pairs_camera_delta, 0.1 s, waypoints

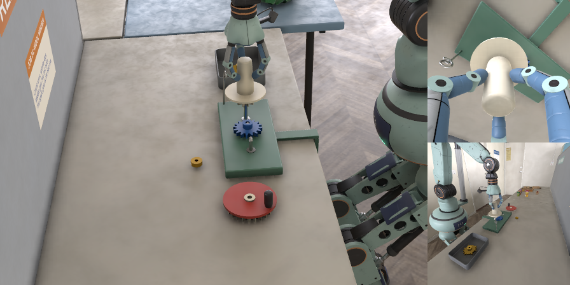R 75 -169 1698, 4 82 58, 16 57 -81, 32, tips 0 -24 146, 21 12 146, -21 12 146. Base. Camera 1004, -5 -81 -58

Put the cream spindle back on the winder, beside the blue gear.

position x=+0 y=+5 z=+3 rotation rx=+0.0 ry=+0.4 rz=+0.3 grip=-14 thumb thumb_x=+0 thumb_y=+15 thumb_z=-7 index index_x=-20 index_y=-11 index_z=-10 middle middle_x=+19 middle_y=-11 middle_z=-10 | base forward=+0 left=+0 turn_left=+0.0
